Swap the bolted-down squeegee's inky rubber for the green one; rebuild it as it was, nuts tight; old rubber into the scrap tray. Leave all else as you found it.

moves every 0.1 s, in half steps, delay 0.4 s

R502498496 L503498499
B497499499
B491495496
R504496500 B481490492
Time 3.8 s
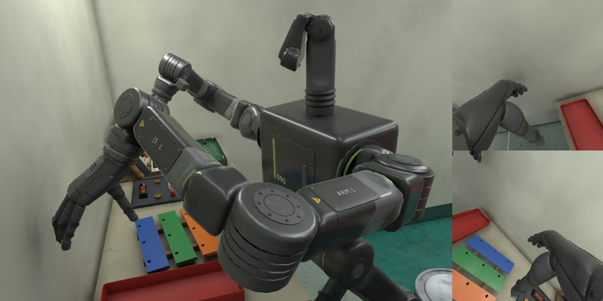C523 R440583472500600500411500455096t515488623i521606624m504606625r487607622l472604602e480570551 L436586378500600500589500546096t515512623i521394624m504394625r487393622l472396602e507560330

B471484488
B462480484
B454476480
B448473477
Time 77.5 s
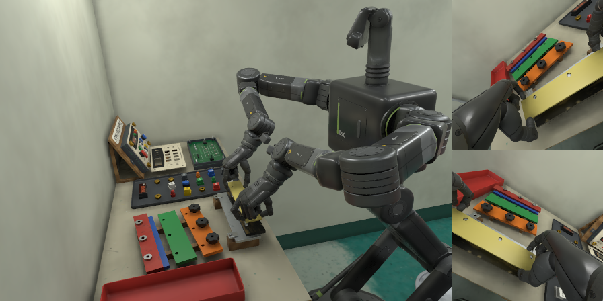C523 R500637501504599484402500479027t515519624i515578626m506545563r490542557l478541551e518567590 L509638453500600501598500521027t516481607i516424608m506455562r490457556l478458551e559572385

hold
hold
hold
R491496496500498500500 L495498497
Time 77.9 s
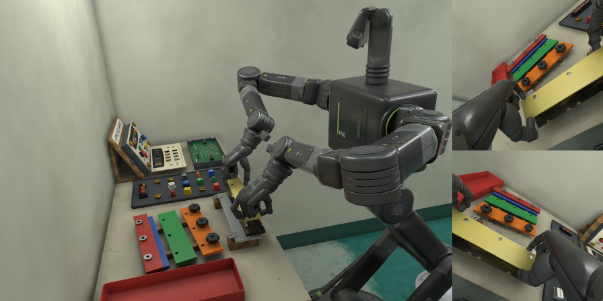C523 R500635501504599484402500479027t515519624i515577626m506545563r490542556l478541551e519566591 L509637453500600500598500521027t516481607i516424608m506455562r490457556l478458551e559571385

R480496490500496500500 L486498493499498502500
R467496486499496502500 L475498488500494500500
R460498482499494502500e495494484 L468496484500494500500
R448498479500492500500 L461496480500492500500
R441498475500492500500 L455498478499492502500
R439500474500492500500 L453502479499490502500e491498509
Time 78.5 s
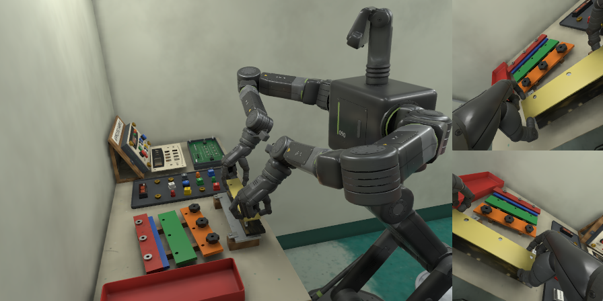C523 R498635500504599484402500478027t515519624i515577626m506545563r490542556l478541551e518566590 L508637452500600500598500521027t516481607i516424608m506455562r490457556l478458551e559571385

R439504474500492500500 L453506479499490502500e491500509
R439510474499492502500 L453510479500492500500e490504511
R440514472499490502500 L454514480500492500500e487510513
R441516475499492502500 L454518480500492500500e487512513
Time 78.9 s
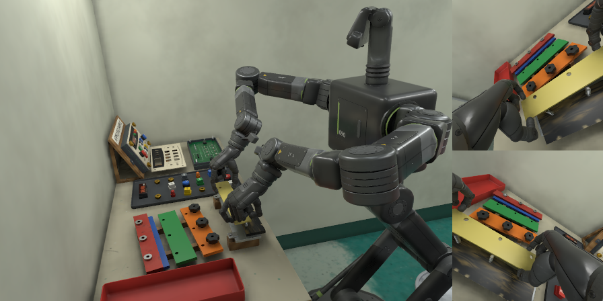C523 R488635496505599484404500473027t515519624i515577626m506545563r490542556l478541551e517565587 L500637449500600500597500526027t516481607i516424608m506455562r490457556l478458551e559572385

R443516476500492500500 L456518480499492502500e487512513
R453518479500494500500 L463518484499492502500
R465524485500494500500 L475524488
R480522490 L486522493500496500500
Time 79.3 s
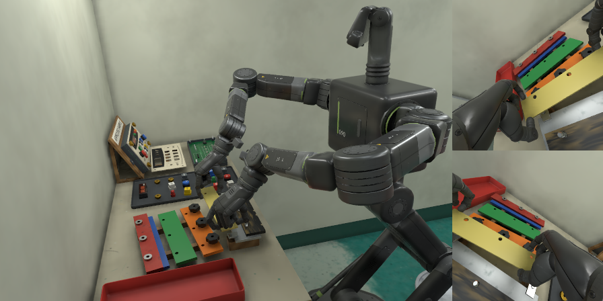C523 R476637491505599484405500468027t515519624i515577626m506545563r490542556l478541551e514566581 L491639444500600500595500532027t516481607i516424608m506455562r490457556l478458551e557572387

R493516496 L495518497
R501512498 L500512500
R502506501 L502506501499500502500
hold
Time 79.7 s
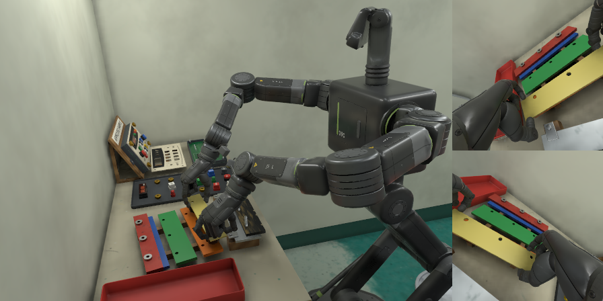C523 R466642487507599485407501463027t515519624i515577626m506545563r490542556l478541551e512569574 L483644441500600500593500536027t516481607i516424608m506455562r490457556l478458551e554575389

R502500501 L502500501
hold
hold
hold
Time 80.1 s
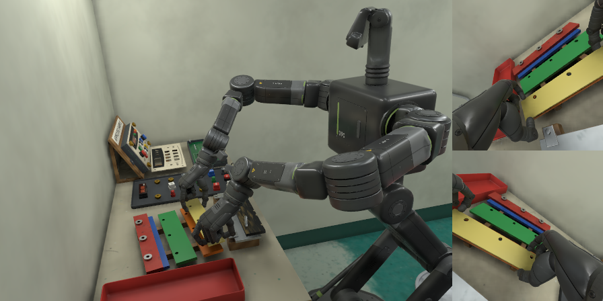C523 R465645486506599485407500463027t515519624i515577626m506545563r490542556l478541551e511571573 L482647440500600500593500537027t516481607i516424608m506455562r490457556l478458551e554577390

Rt500505499i501494499 Lt500497499i500504499
Rt500499500i500499500 Lt501500500i500501500
Ri500501500 Lt500501500i500499500
Rt500499500i500502500 Lt499502500i500498500
Rt500498500i500502500 Lt499503501i499497501
Rt500497500i500503500 Lt499504503i499496503m500500501r500501501l500500501
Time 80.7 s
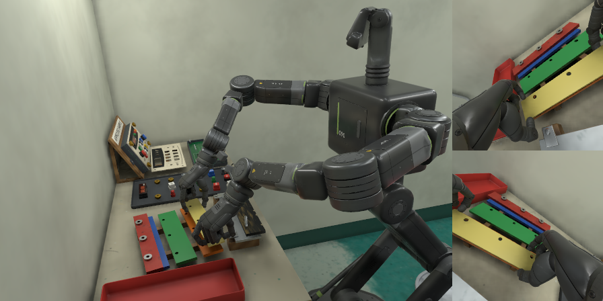C523 R465645486506599485407500463027t515519624i515578626m506545563r490542556l478541551e511572573 L482647440500600500593501537027t516481607i516424608m506455562r490457556l478458551e554577390

Rt500494500i500504500m500499504r500500503l500499502 Lt499504504i499495505m500501505r500502503l501502503
Ri500502500m500500506r500499504l500498505 Lt500503504m500502507r500503504l501503505
Rm500500506r500497504 Lt500503503i500499502m500502508r500501506l500501504
Rm500500506r500499505 Lm500500506r500501504l500500503
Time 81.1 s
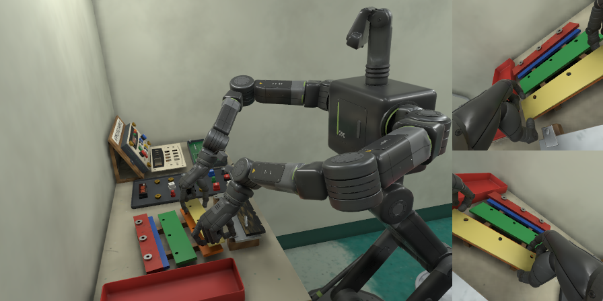C523 R465645486506599485407500463031t515517624i515580626m506545563r490542556l478541551e511572573 L482647441500600500593500537030t515483607i516422608m506455562r490457556l478458551e554577390

R503486499m500499505r500500504l501500502 L502486501m500500504l500500503
R503466499r500501503e502480501 L502468501r500500502
R502450501r500500502l501500502e504466504 L502450501m500500501r500500502
R504446502m500500501r500500502l500500502 L503446499r500500502l501500501
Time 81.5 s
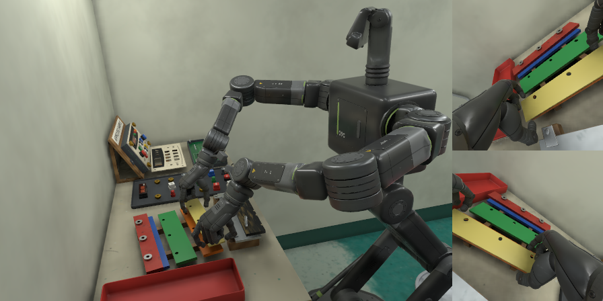C523 R465645486506599485407500463037t515512624i515583626m506545569r490541560l478539555e511572573 L482647441500600500593500537036t515488612i515417613m507457570r490460561l478460556e554577390

R504460502 L503458499m500500501r500500502
R503476499l500500501
hold
hold
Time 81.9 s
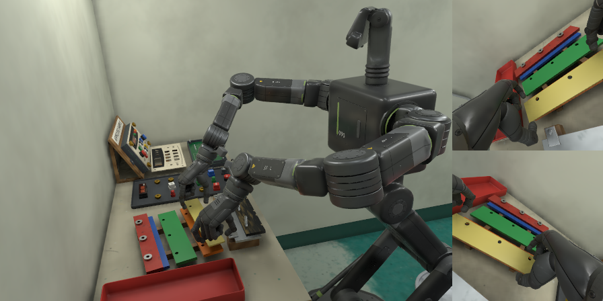C523 R465640486506599484407500463037t515511624i515583626m506544573r490541564l479539558e512568574 L482642441499600500593501537036t515489612i515418613m506457573r490460564l478460559e554574390

L502498501
hold
hold
Lt500500501i500499502
